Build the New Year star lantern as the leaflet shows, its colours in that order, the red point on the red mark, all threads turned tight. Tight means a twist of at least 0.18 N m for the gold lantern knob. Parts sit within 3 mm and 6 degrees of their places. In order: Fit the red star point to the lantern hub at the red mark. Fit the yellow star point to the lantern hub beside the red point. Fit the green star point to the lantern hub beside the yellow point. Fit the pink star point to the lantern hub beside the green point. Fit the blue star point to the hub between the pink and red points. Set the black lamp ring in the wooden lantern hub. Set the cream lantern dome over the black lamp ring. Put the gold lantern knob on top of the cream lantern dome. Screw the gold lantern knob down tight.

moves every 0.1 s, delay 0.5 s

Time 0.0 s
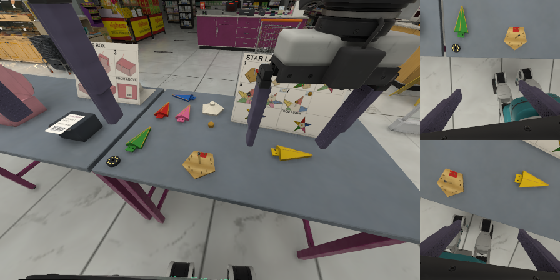C546 R537552297500600500600500495128e606496269 L449531290500600500600500496128e390481247

hold
R500497500 L500497500
R500490500e500491500 L500490500e500491500
R500482500e500482500 L500482500e500482500
R500477500e500478500 L500477500e500478500
R500476500e499478500 L500476500e501478500
R500478500e500479500 L500478500e501479500
R500483500e500481500 L500483500e499481500
R500491500e501486501 L500491500e498486500
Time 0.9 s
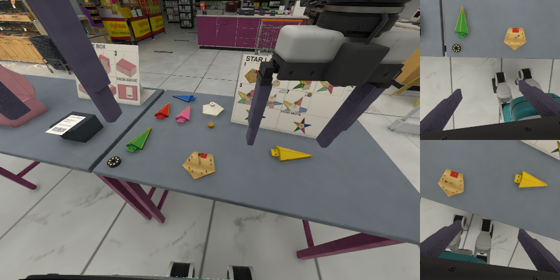C546 R537551297500600500600500495128e606497269 L449530290500600500600500496128e390482247

hold
hold
L500500500
hold
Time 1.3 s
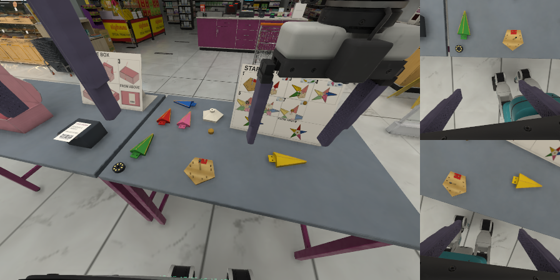C546 R537550297500600500600500495128e606497269 L449530290500600500600500496128e391482247

hold
B496500502
B486500508
B472500516
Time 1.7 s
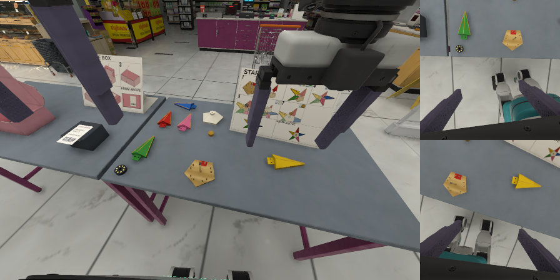C546 R537552297500600500600500495128e606496269 L449531290500600500600500496128e390481247

B460499523
B451499528
B444498531
R499500500 B440498534
B439498535
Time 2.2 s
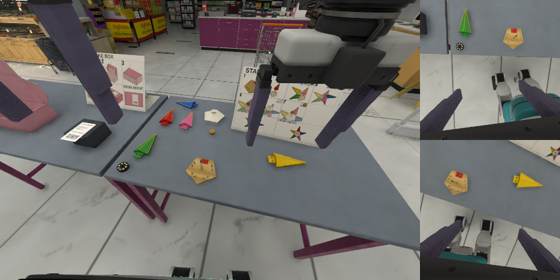C546 R537552297499600500600501495128e606496269 L449531290500600499600500496128e390481249

B441498534
B445498531
B452499528
B461499523
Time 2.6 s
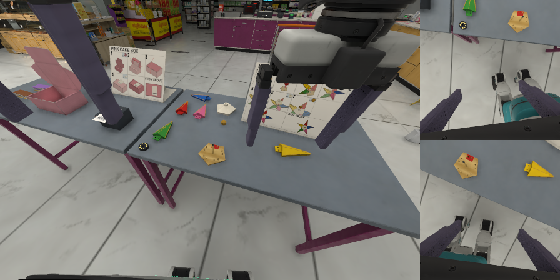C546 R537552297500600500600500495128e607496271 L449531290500600500600500496128e391481252

B472499516
R501501501 B485500508
B496500505
B501500510
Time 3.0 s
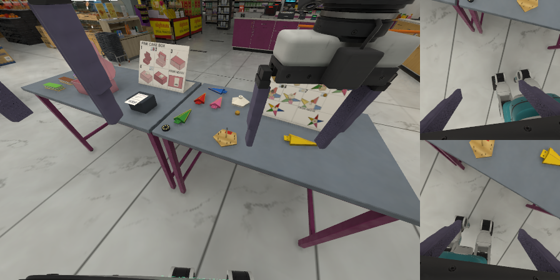C546 R537552297500600500600500495128e607496271 L449531290500600500600500496128e391481252

B501500521
B500500534
B499500545
R499500501 L499500500 B499500554
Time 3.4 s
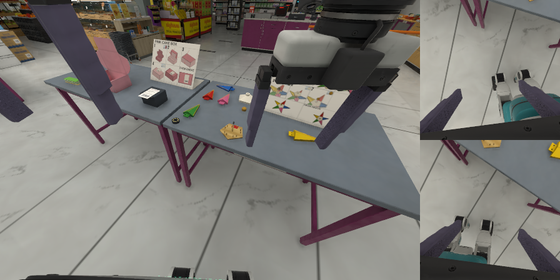C546 R537552297500600500600500495128e606496270 L449531290500600500600500496128e390481248

B500500562
L499500499 B500500568
B500500573
B500500575
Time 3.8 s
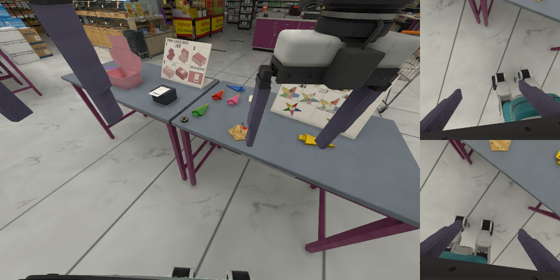C546 R537552297500600500600500495128e607496268 L449531290500600500600500496128e391481250

B500500575
B500500574
B500500570
B500500565
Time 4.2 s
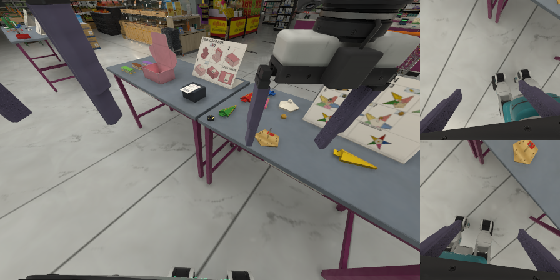C546 R537552297500600500600500495128e607496266 L449531290500600500600500496128e391481250

B500500558
B500500549
B500500538
B500500527
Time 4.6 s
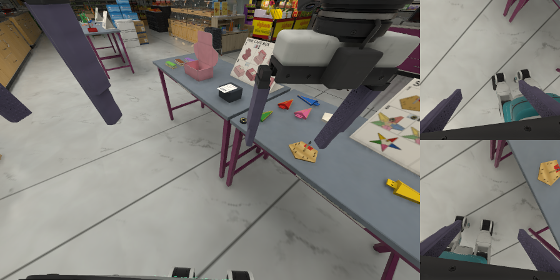C546 R537552297500600500600500495128e607496267 L449531290500600500600500496128e391481250

R501500500 L501500501 B500500516
R501500499 B501500504
B506500493
L501500500 B514500483
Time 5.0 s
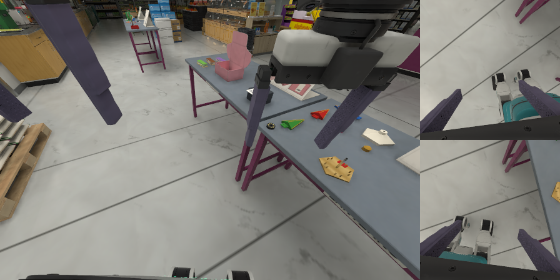C546 R537552297500600500600500495128e607496268 L449531290500600500600500496128e390481249

B523500474
R501501502 L501501502 B531499466
B538499458
B544498450
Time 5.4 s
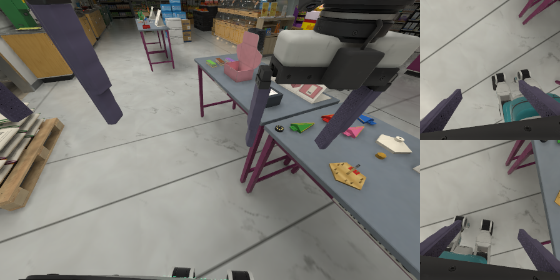C546 R537552297500600500600500495128e606496270 L449531290500600500600500496128e390481247

R501500501 B550497443
L501500501 B556497437
B560497432
B564496428
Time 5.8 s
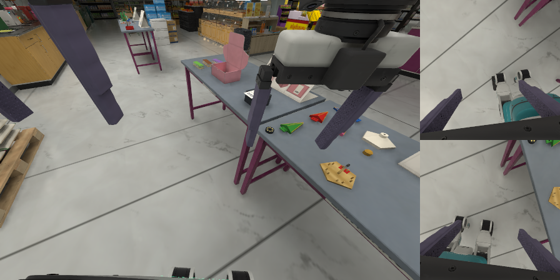C546 R537552297500600500600500495128e605496269 L449531290500600500600500496128e390481244

B566495425
L501500501 B568495423
B568495422
B568495423
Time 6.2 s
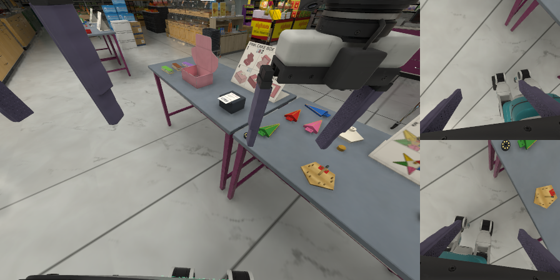C546 R537552297500600500600500495128e605496269 L450531290500600500600500496128e389481241

R501500499 B567495424
B565495427
B561496430
B557497435
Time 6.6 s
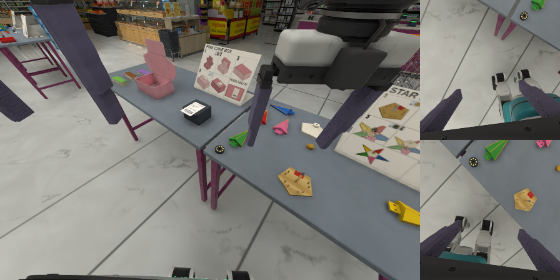C546 R537552297500600500600500495128e604496269 L450531291500600500600500496128e389481240

B552497441
B546498448
B539498455
R499499499 B532499463
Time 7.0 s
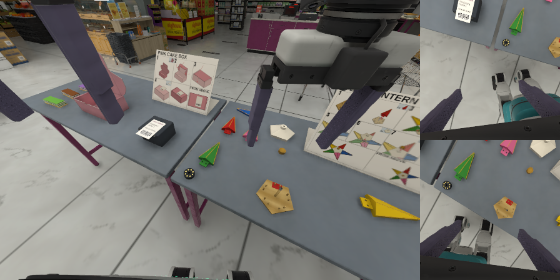C546 R538552297499600500600501495128e605496268 L449531291500600500600500496128e389481241

B525499471
B517500480
B509500490
R499500499 L499499498
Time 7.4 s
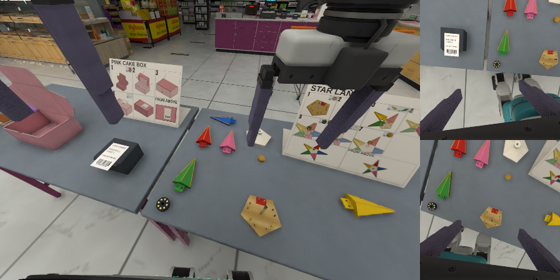C546 R538552297499600500600501495128e605496268 L449531291500600500600500496128e390481243

hold
L499500499
hold
hold
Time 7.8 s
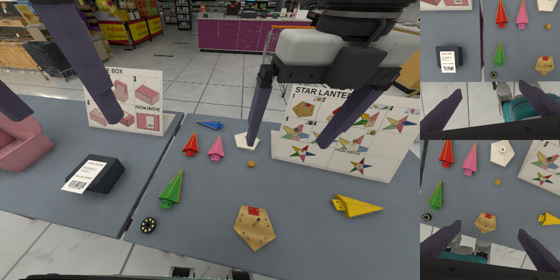C546 R537552297499600500600501495128e606496269 L449531291500600500600500496128e390481246

hold
hold
B498500495
B493500481
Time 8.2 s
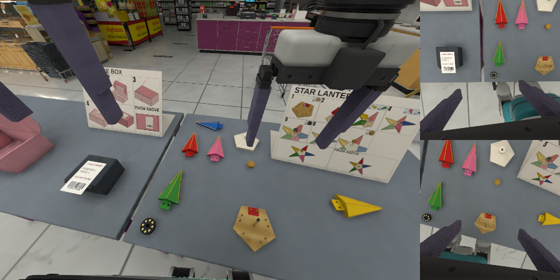C546 R537552297500600500600500495128e606496270 L449531290500600500600500496128e390481247

B487500464
B483501455
R501500499 B484501459
L500500500 B490500474
hold
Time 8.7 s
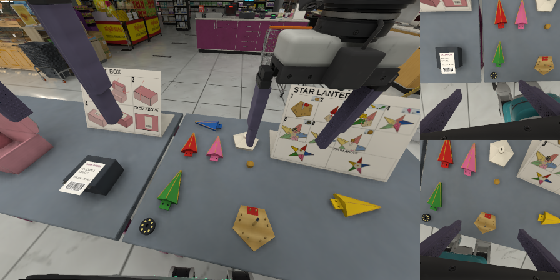C546 R537552297500600500600500495128e606496270 L449531290500600500600500496128e390481247

L499501502
hold
hold
hold
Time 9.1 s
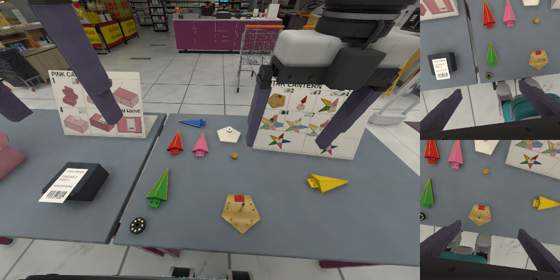C546 R537552297499600500600501495128e605496272 L449531290500600500600500496128e390481247

hold
hold
hold
hold
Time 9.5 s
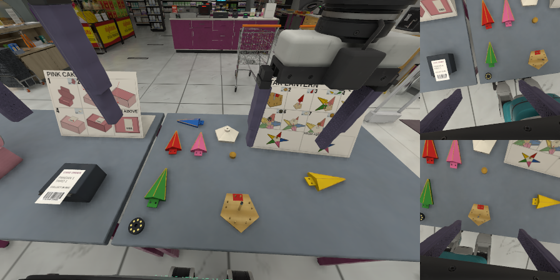C546 R537552297500600500600500495128e606496269 L449531290500600500600500496128e390481247

L498499501500499500500
L495498502501498499500
L491497504503496498500
L487496505504494498500e492504489
L484495506504493498500e492504486
L481494508504491497500e489506485
L477493509505490496500e486510483
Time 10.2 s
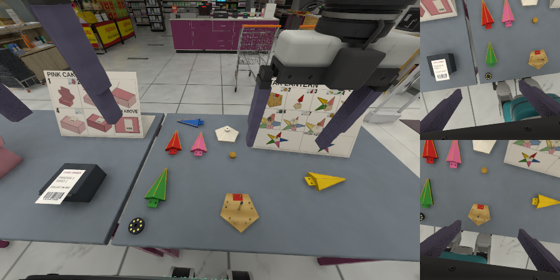C546 R537552297500600500600500495128e606496269 L449531291500600500600500496128e390481247

L473493508506489495500e484513481
L471494508506487494500e483516480
L469495508506487493500e483519480
L468497508506487492500e482523481
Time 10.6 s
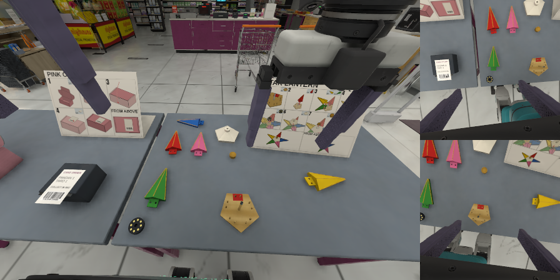C546 R537552297500600500600500495128e606496269 L443529293503600505600497504128e386483243

L467500508506487492500e482526483
L467503508505487491500e482529485
L469506508505487490500e483533488
L472509509504489490500e485535492
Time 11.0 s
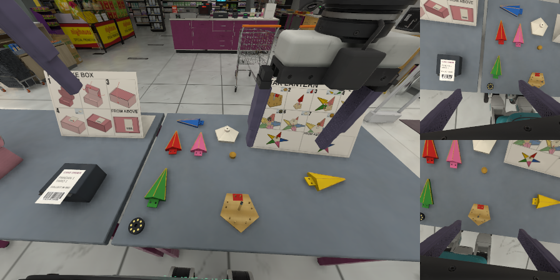C546 R537552297499600500600501495128e606496269 L434527296509599513598489519128e379489235

L476512511503490489500e486538497
L481515514503491489500e488538502
L488517517502493489500e491536508
L495518519502495490500e493537513
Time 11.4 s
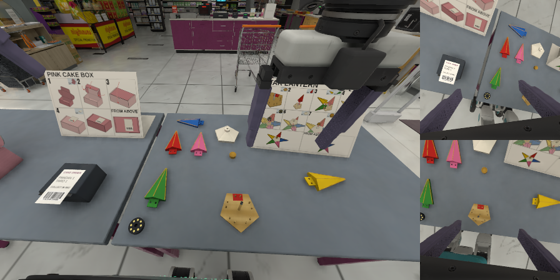C546 R537552297499600500600501495128e606496269 L417526300520594526588471538128e371501227

L502519522501497491500e496535520
L510519525500500492500e499533526
Re500498499 L518521528499502493500e503529533
L526522531498504494500e506526538
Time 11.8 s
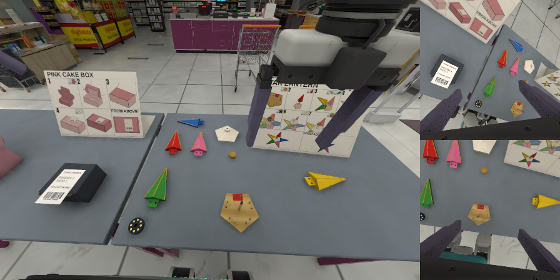C546 R537552297499600500600501495128e606496269 L407532305532588536574454549128e364519226

L534524532497507496500e511523545
L539527530496510499500e515514547
L541529526495511502500e518509545
L542530522495512504500e520505542
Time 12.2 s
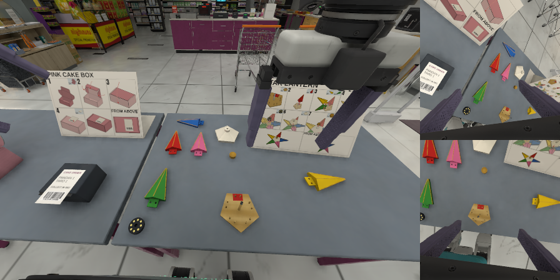C546 R537552297500600500600500495128e606496269 L408540315543582538564442551128e362535235

L541531518495512506500e521501538
L540531514495512508500e524497538
L538529511496513510500e525495535
L534527509497512511500e526493532
